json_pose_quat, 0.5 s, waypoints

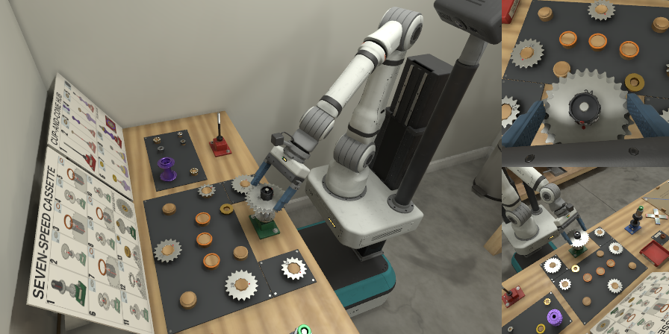R 449 143 130, 62 14 -77, 22 -98 0, 98. Camera 721 701 762, -28 -70 -66, -94 35 3
{"arm": {"position": [0.449, 0.143, 0.130], "rotation": [0.038, -0.936, -0.103, -0.335], "gripper": 0.098}}

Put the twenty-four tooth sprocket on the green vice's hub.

{"arm": {"gripper": 0.110}}
